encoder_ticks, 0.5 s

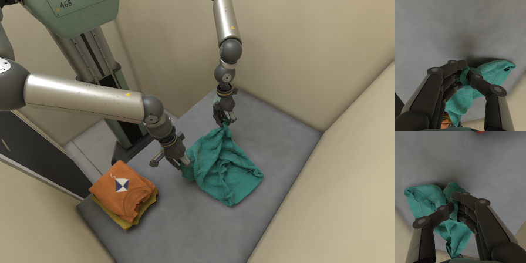R joints 80 17 -112 74 -54 -9 -37, 605 -71 115, 17 9 -98, -98 -7 -18, 1, tips 0 -19 143, 23 -7 143, 0 -1 146, -23 -7 144. L joints 72 35 -97 79 -58 -14 -50, 608 195 119, 18 -9 -98, 98 0 18, 2, tips 0 18 143, 23 4 144, 0 -1 147, -23 6 144. Torso joints 905. Base. Camera 877 -256 785, -40 41 -82, 74 68 -2
2956,2239,776,2893,1438,1947,1626,1,0,-19,143,23,-7,143,0,-1,146,-23,-7,144,2868,2444,945,2944,1384,1889,1478,2,0,18,143,23,4,144,0,-1,147,-23,6,144,905,0,0,2048

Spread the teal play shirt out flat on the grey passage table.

2997,2269,801,2927,1422,1936,1644,0,0,-12,140,23,-7,143,0,-7,143,-23,-8,143,2908,2469,969,2969,1370,1885,1480,0,0,9,140,23,4,143,0,7,143,-23,7,143,905,0,0,2048
